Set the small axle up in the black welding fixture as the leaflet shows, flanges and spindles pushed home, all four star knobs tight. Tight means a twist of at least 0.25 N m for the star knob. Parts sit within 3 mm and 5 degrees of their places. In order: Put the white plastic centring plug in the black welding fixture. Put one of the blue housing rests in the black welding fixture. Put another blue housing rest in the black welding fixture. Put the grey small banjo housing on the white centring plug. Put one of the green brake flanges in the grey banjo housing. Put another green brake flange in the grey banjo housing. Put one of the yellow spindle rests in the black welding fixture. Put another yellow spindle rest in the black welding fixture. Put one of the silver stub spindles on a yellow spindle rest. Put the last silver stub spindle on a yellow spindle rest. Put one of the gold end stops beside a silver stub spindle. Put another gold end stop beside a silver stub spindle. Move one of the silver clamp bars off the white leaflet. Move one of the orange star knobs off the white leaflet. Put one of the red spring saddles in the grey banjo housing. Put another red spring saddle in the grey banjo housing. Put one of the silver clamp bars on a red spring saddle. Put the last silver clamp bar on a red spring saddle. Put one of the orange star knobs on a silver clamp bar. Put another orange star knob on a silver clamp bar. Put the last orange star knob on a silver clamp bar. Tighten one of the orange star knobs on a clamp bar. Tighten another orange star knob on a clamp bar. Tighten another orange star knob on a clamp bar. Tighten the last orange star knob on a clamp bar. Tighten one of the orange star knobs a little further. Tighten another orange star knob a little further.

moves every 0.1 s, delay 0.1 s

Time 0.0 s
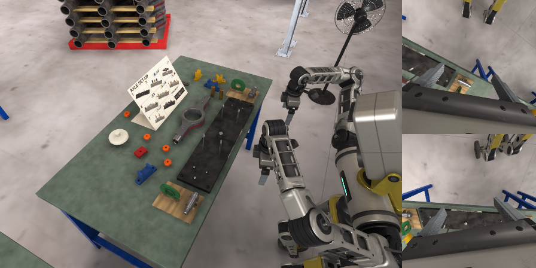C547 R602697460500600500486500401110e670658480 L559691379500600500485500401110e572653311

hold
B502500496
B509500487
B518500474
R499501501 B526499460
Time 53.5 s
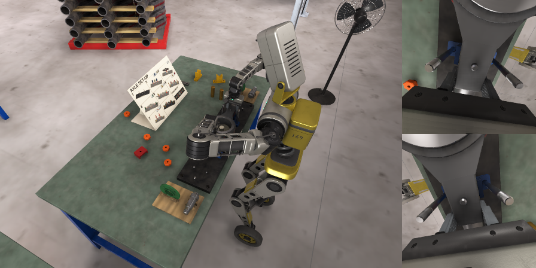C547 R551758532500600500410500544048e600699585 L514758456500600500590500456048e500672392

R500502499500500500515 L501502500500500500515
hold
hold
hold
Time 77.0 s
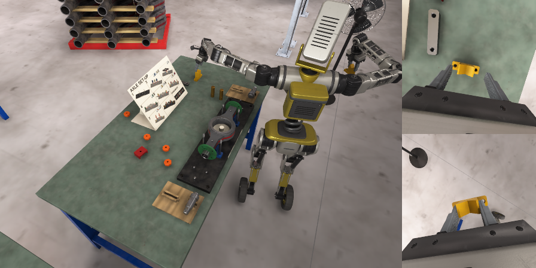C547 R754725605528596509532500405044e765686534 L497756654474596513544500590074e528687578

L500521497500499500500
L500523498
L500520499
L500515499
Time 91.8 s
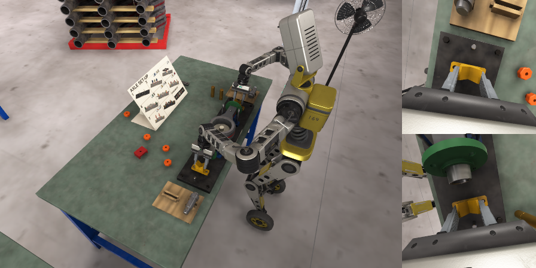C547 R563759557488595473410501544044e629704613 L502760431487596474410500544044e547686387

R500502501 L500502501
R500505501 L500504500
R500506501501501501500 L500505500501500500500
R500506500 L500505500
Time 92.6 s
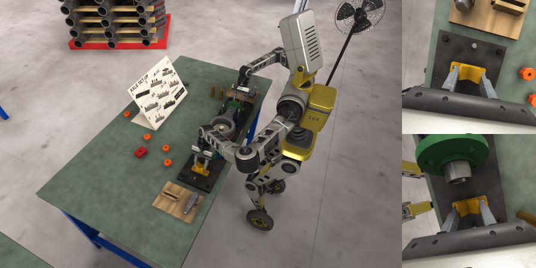C547 R563762557487595473410500544052e629706613 L503762431487596475410500544044e546686388

hold
L500500499
hold
hold
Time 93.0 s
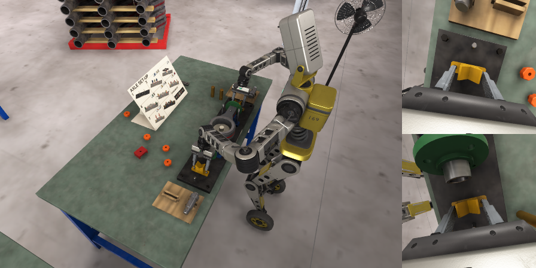C547 R563762557487595474410500544060e629706613 L502762432487596475410499544060e546686388

hold
R500492500 L500491500
R501483501 L500481498
R505477506502500499500 L498476490502500499500
R511476513504500498500 L495476480504500497506
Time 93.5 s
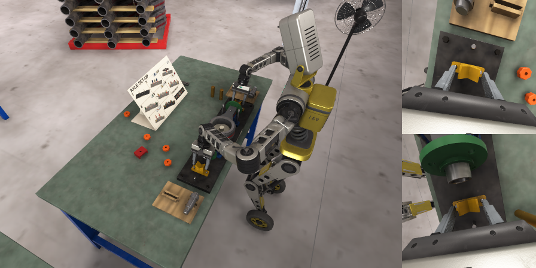C547 R563759557486595474410500544060e630704613 L502758431487596475410499543060e548686387

R519484522505500497500 L492483468505500497500
R526495531506500496506 L491492459506500497500
R529502534507499496500 L491497456506500497500
R529504534507499496500 L490499456506500497500
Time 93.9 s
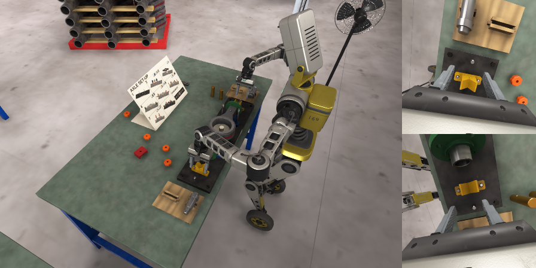C547 R571752567490598481410500544064e637699616 L500751418491598483410500544066e558689380

R529504534507500496500 L490500456506500497500
R529504534507500496500 L490500456506500497500
R528504533507500496500 L490503457506500496500
R526504531507500496500 L491506460505500497500
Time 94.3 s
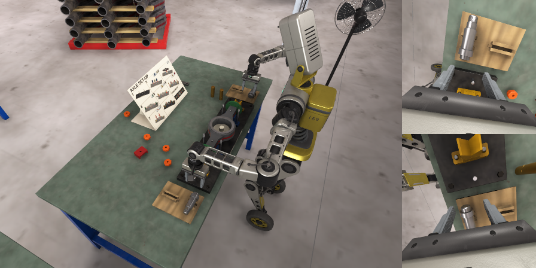C547 R584754582496600491410500544066e652696616 L495751398496600492410500543066e564691376

R520503525506500497500 L494510471504500498500
R514502517504500498500 L496512483503500499500
R507501508 L498508492
L499503498500500500500
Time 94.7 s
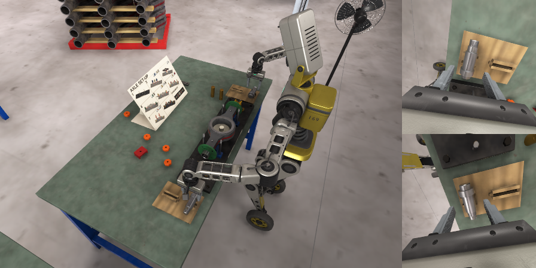C547 R593755593500600500410500544066e661694615 L493755385500600500410500543066e564691376

R500500501
hold
R500501500 L500501500
R500508500 L500507501
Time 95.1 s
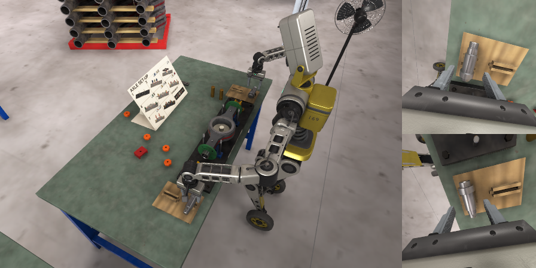C547 R593755594500600500410500544066e662694615 L492755385500600500410500543066e563691377

R500516500 L501516501
R500521500 L501522501
R501524500 L500524500
R500521500 L500521500
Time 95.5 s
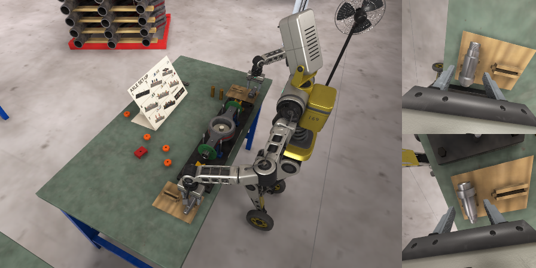C547 R593763594500600500410500544066e661695615 L493763385500600500410500543066e562691377

R500515500e497499501 L500515500
R500508500e500498501 L500508500
hold
hold
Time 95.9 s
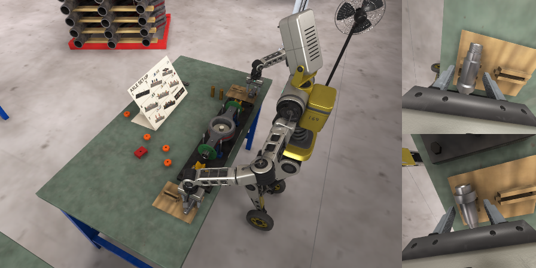C547 R593768594500600500410500544066e660696615 L493768385500600500410500543066e561690378

R500500500500499500460 L500500500500500500460
R500500500500499500460 L500500500500500500460
R500500500500500500460 L500500500500500500460
R500500500500500500465
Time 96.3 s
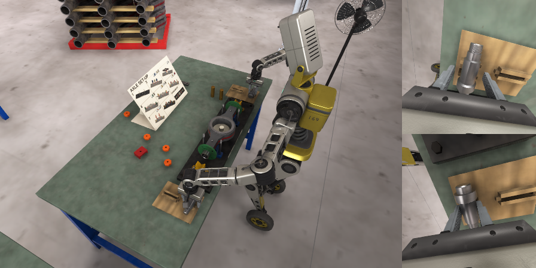C547 R594768594500600500410500543035e660696615 L493768385500600500410500543066e561690378

hold
L500500500500500500464
hold
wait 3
R500490500 L500490500
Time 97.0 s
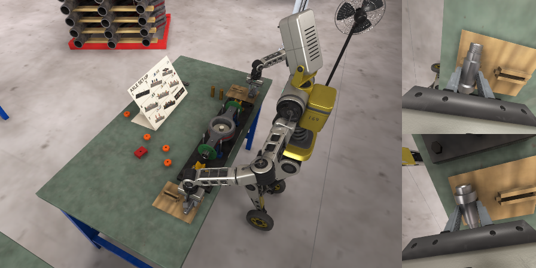C547 R594768594500600500410500543035e660696615 L493768385500600500410500543035e561690378

R498480498 L500480503
R489470489 L502470516
R481465477 L506465529
R474468469501501501500 L508468540
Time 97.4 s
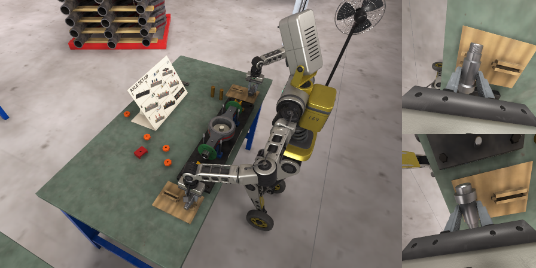C547 R591760590501600500410501543035e659695616 L494760390500600500410500543035e563691377

R471474465 L509473544
R470477464 L509476546
R469477464e449497496 L510476547
R470479463e449495492 L510478548
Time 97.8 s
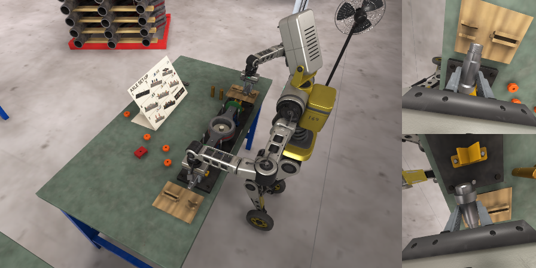C547 R578749575500600501410500544035e640697616 L497749409500600499410500543035e563690377

R471483464e451498488 L510483547
R473499468e458503486 L509498542
R479515474e469508487 L507514533
R489522485e485512492 L505522519
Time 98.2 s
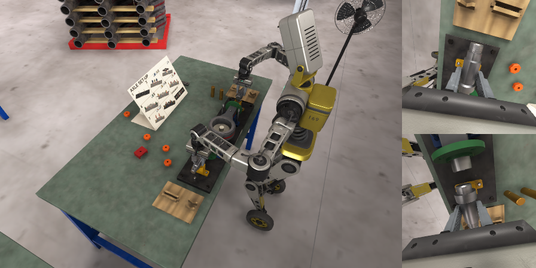C547 R565748559500600501410500544035e615697610 L501748429500600500410500543035e555688381

R497520495e497511497 L502521506
R501512500e501504500 L501511500
hold
hold
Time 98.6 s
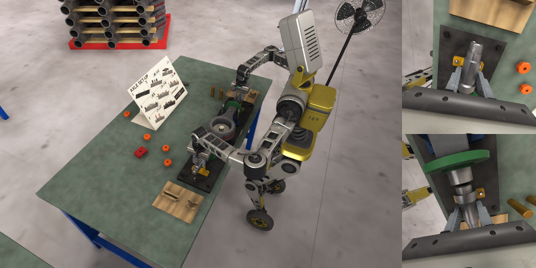C547 R564754557500600501410500544035e614700609 L502755431500600500410500543035e554688382

hold
hold
hold
R501499500 L501498500
R500501499499500500500 L502500501500501500500
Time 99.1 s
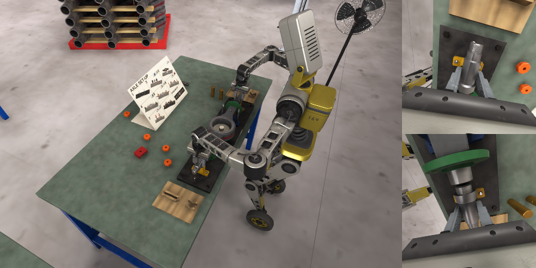C547 R564754557500600501410500544035e614700609 L502754431500600500410500543035e554688382

R500502498 L503502502
R499501497 L503501504
R499500496 L503499505
R499499495 L503498505
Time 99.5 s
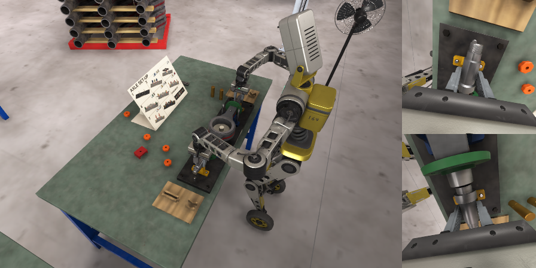C547 R563756556500600500410500544035e614701608 L503756432500600500410500544035e554688382

R498499494 L502498505
L502498503
L501498502501501501500
R501498499
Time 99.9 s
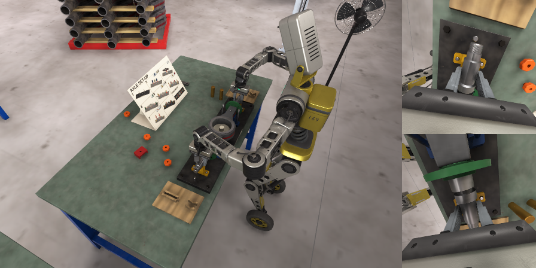C547 R562756555500600500410500544035e612701607 L503756434500600500410500544035e553688383

hold
hold
R500499495 L501498504
R498499491 L503498508500500499500
R499499492 L503498507
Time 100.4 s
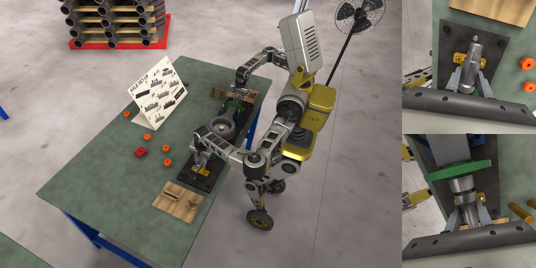C547 R562756554500600500410500544035e611701607 L504756434500600500410500544035e553688383

hold
hold
R500502496499500500517 L500501502501501500517
hold
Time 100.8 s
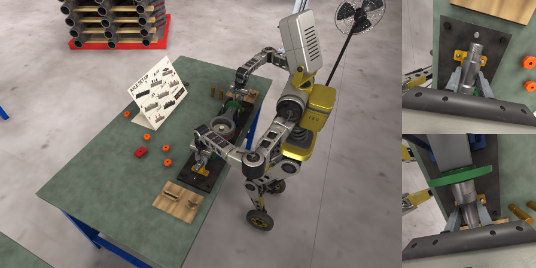C547 R562756553500600501410500544035e610702606 L504756435501600499410501544035e552688383

hold
hold
hold
hold
R500489500 L500498500
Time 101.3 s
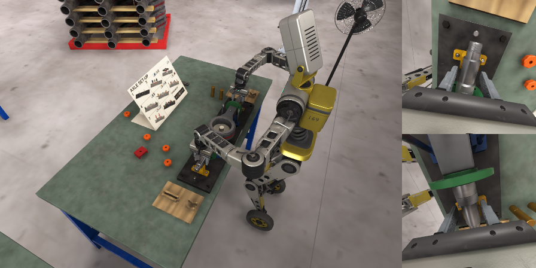C547 R562756552500600500410500544052e610702606 L504756436500600500411500545052e552688383

R499477502500501500500 L500495500
R491472512500507500500 L500493500
R481475523500513500504 L500492500
R472485533500516500500 L500490500
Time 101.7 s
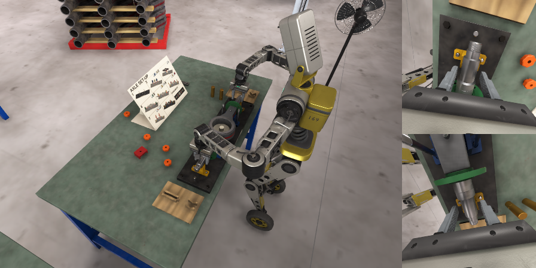C547 R560748554500600500412500548052e610698607 L504754436500600500411500545052e552688383

R468495539500518500500 L501488500
R466500541500519500500 L500486500
R465502541500520500500 L500485500
R465503541500520500500 L500486500
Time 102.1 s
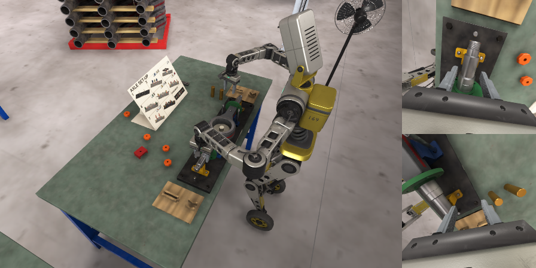C547 R547744570500600499428501569056e609696606 L504749436500600500411500545052e553688383

R465503541501519500500 L500487500
R465505540501519501500 L500489500
R467508538501518501500 L500491500
R476512529501515501500 L500493500
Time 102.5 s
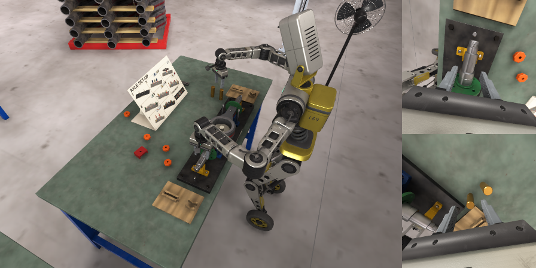C547 R531746588501600499452501588056e602695602 L504743436500600500411500545052e553687383

R485515518501511501500 L500495500
R492511509501506500500
hold
hold
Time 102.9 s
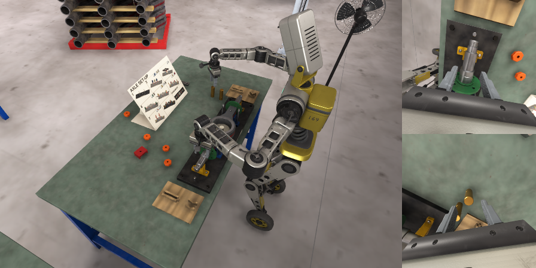C547 R524751597500600499468501595056e596696596 L504741436500600500411500545052e553687383

hold
R500507500
R500516499500499501500
R500522498
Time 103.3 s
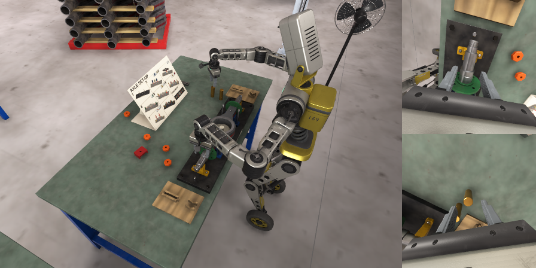C547 R524753597500600500467500595056e596698596 L504741436501600500411500545052e553687383

R501522499
R500519499501500500500
R500514500
R500508500
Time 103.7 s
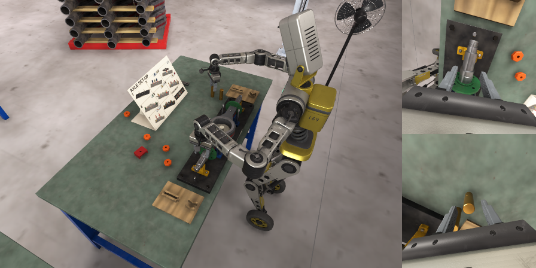C547 R524761596500600500467500594056e596701596 L504741436501600500411500545052e553687383

hold
hold
R500500500500500500460
R500500500500500500460
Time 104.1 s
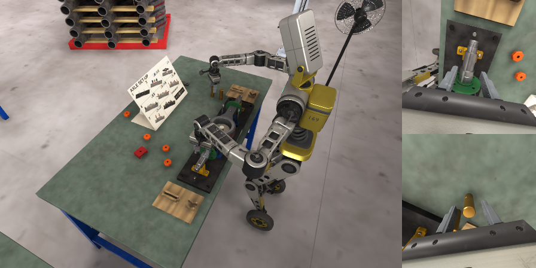C547 R524763596500600500467499594056e596702595 L504741436501600500411500545052e553687383

R500500500500500500460
R500500500500500500475
hold
hold
R500497500 L500491502501504501504
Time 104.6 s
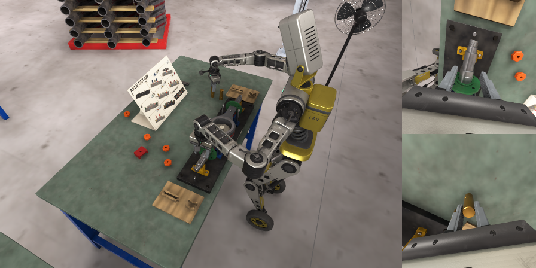C547 R524763596500600500467499594025e596702595 L504741436501600500411500545052e553687383

R500495500 L501482508502508501500
R500491500 L505479523503513502500
R500488500 L509482539503518502500
R500486501 L511490548504521503500
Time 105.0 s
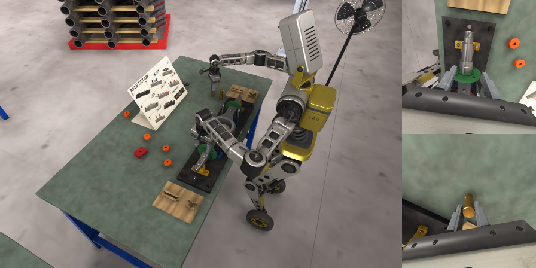C547 R524761596500600501467499594025e596701596 L506734443498600504418497558056e552686384

R501484501 L512499551504521504500e480490519
R504481502 L513503552504521504500e479490521
R507481504 L513503553504521504500e477492526
R509482506 L512504553504521504500e477493529
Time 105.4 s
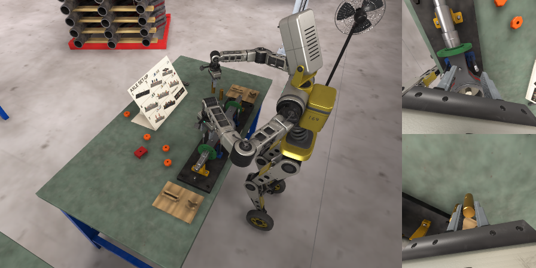C547 R525754597500600501467499594025e597698597 L511733466495599510442489581056e542682392

R510482506 L512503552504521505500
R511482507 L512503552504521505500
R511484507 L512503552504520505500
R511484507 L512504552504520506500
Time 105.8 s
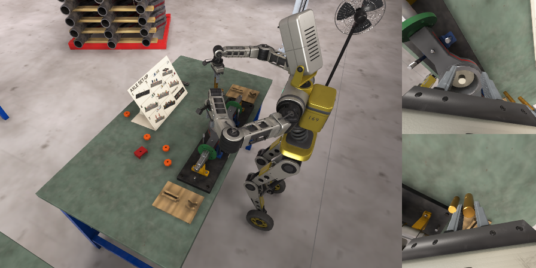C547 R529747600500600501467499594025e601695601 L516735489492598517471481594056e532679406

R511483507 L512503553504520507500e484497542
R511483507 L512503553503520507500e487494544
R512484507 L512503552503520507500
R512484508 L511503552503520508500
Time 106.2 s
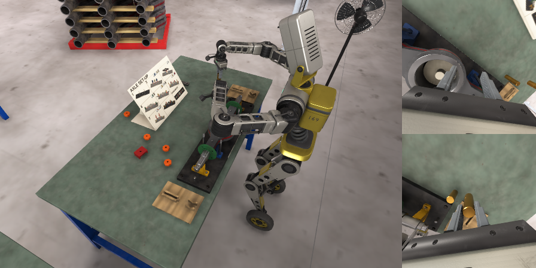C547 R534740603500600500467499594025e606692605 L521737513489596524503476597056e525678425

R511483507 L512502552503520509500
R512484507 L512503552502520509500
R511484507 L512503552502520509500
R511484507 L512503552502520509500
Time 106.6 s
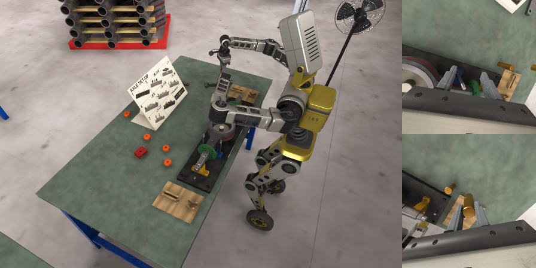C547 R540732607500600500467499594025e611689608 L527738539485594532540476588056e523679451

R512484507 L511503552502519509500e508501545
R512483508 L511503552502519510500e511502544
R511484508 L512503552502519511500e514504543
R510485506 L511504552502519511500e518504544
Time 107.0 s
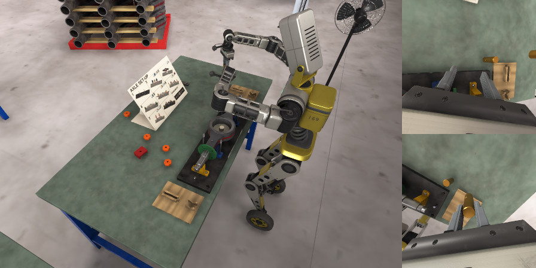C547 R544726610499600501467499594025e615687610 L532739560483591538564481574056e526679466

R510486505 L511505552501519511500
R508488505 L510511549501518511500
R507490505 L509519543501517511500
R505492503 L505523529501514510500
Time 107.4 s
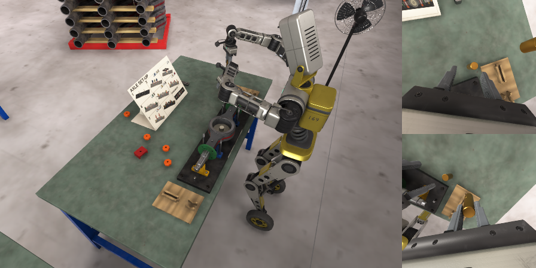C547 R548721613500600500467499594025e618685611 L537743582480588544585493553056e535683485

R503494502 L502522514501510507500
L499514504501505504500
hold
hold
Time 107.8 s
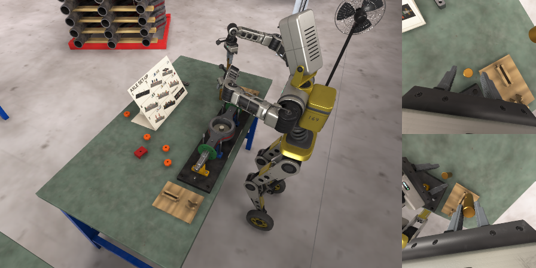C547 R549720614500600500467499594025e619684612 L538751588478585548591500541056e540689492

hold
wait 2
L500507500
L500515500
L501521500500501500500
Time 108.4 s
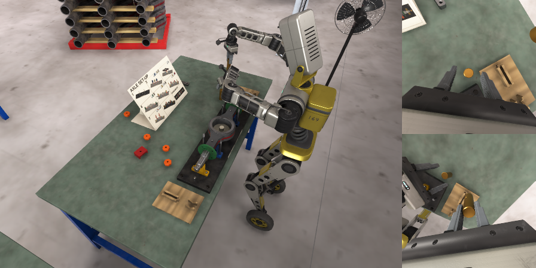C547 R550720614500600500467499594025e619684612 L538752588478585548591500541056e540689492

L501523500
L501520500
L500514500
L501507500
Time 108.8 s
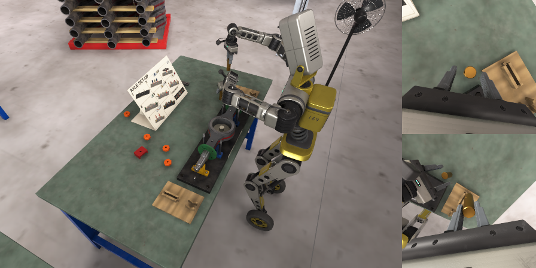C547 R549720614500600500467499594025e619684612 L538761588479585548591500541056e541695493

hold
L500500499
L500500499500500500460
L499500500500500500460
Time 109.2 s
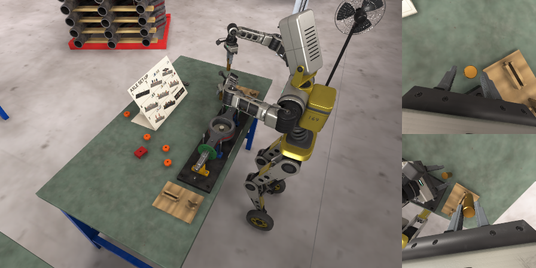C547 R549720614500600500467499594025e619684612 L538763588479585548591500541048e541696493

L500500500500500500460
L500500500500500500474
hold
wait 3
L500490500
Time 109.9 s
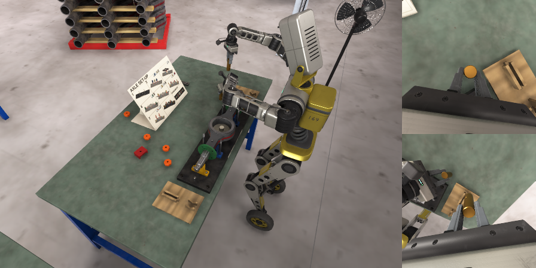C547 R550720614500600500467499594025e619684612 L538763588479585548591500541025e541696493

L500478500500499499500
R501498499 L499462499499494497500
L498452497498490495500
R501499498 L495447495497488495500
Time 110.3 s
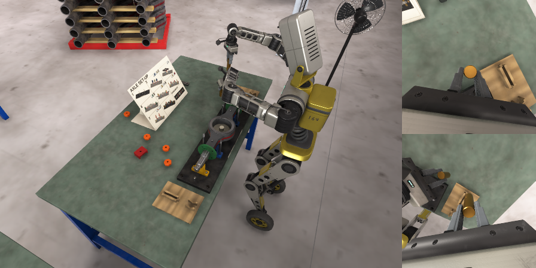C547 R550720614500600500467500594025e619684612 L538752588479587545589498546025e540691493

R502500497500499500500 L490447493497487494500
R502500496500498500500 L484450489497486494500
R502500495500497500500 L477456485497486495500
R503501495500497500500 L467467480498486496500
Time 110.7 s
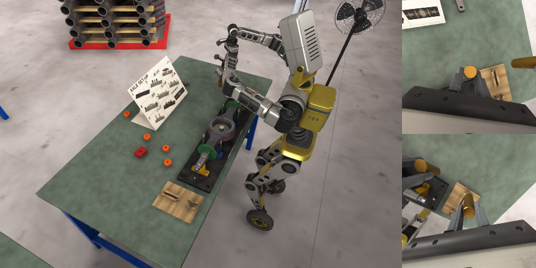C547 R550720612500600500465499594025e620685612 L532730584479591536577493563025e540680492

R503501494500497500500 L460478475498486496500
R503501493499497500500 L457487472497486496500
R504502491499496500500 L455491472497486496500
R505503490500495500500 L455493472497486497500
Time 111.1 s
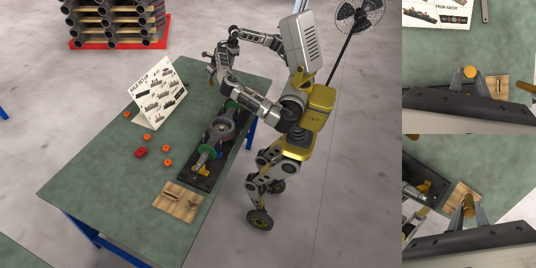C547 R552721610500600500460500592025e621685613 L515722573478594528561491578025e537675486

R506503489500495500500 L455493471497486497500
R506503488500494500500 L457493469497486497500
R506504488500494500500 L459493466497486498500
R506504487500493500500 L464493462497486499500
